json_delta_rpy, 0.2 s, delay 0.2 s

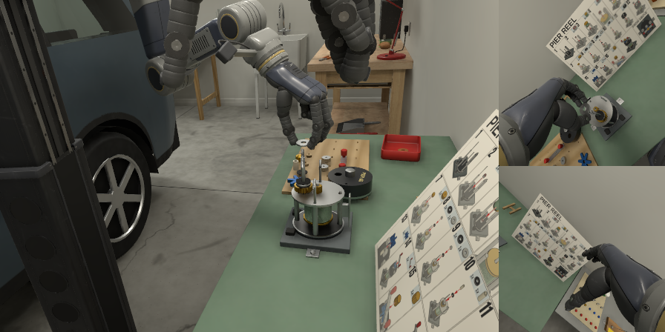R 369 -393 1247, 0 0 -100, 100 0 0, 96, tips 15 -12 123, 21 106 124, 4 106 125, -13 107 122, -28 104 102. L 414 -14 1048, 2 -1 -100, -89 45 -2, 21, tips 15 -29 124, 23 -66 125, 6 -65 126, -10 -41 62, -21 -40 55. Base. Camera 387 -644 1288, -11 90 -42, 99 8 -8

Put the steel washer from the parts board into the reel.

{"left": {"position": {"x": 0.2, "y": 0.0, "z": -0.4}, "grip": 0.07}}
